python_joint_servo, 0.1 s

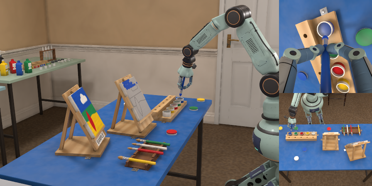R joints 36 18 104 -5 32 -146, 410 -350 131, 17 -31 -94, -39 85 -35, 6, tips 0 -11 145, 10 5 145, -9 5 145. Torso joints 177. Base. Camera 427 1634 608, 12 -96 -25, -99 -12 -1
arm.servo_j([0.629, 0.306, 1.812, -0.091, 0.550, -2.542])
arm.gripper.move(0.006)
arm.move_thumb(0.000, -0.011, 0.145)
arm.move_index(0.010, 0.005, 0.145)
arm.move_middle(-0.009, 0.005, 0.145)
torso.move(0.177)
base.move(0.000, 0.000, 0.000)

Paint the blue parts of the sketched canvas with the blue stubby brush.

arm.servo_j([0.528, 0.238, 1.862, -0.206, 0.567, -2.443])
arm.gripper.move(0.011)
arm.move_thumb(0.000, 0.008, 0.133)
arm.move_index(-0.014, -0.010, 0.125)
arm.move_middle(0.014, -0.008, 0.128)
